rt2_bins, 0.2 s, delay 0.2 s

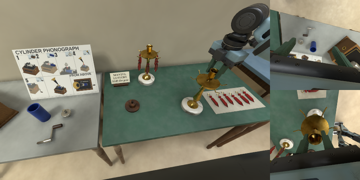R 507 -406 265, 1 0 -100, -98 -19 -1, 37. L 400 420 328, 0 0 -100, 0 100 0, 110. Base. Camera 176 -12 585, 66 -10 -75, -15 -99 0

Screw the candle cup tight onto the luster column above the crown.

0 128 129 125 128 128 128 181 128 128 128 128 128 128 0 128 128 128
